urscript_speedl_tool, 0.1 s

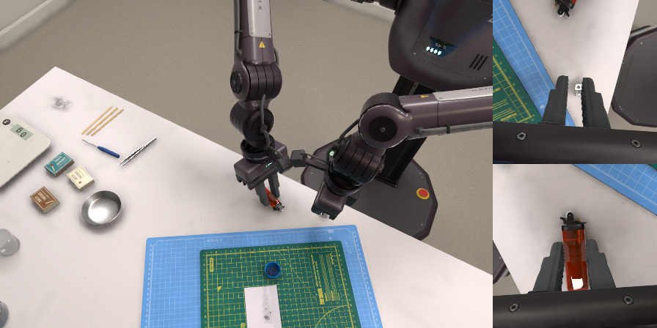R 75 749 415, 23 93 -28, -77 -1 -64, 22. L 175 710 374, -11 99 11, 41 -6 91, 13. Camera 765, 3 83 56, 100 -3 0

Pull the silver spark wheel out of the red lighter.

speedl(in_tool([0.000, 0.000, 0.000, 0.00, 0.00, 0.00]), a=5) # right
rq_move(255) # right
speedl(in_tool([0.046, -0.041, 0.007, -0.22, 0.49, 0.44]), a=5) # left
rq_move(224) # left
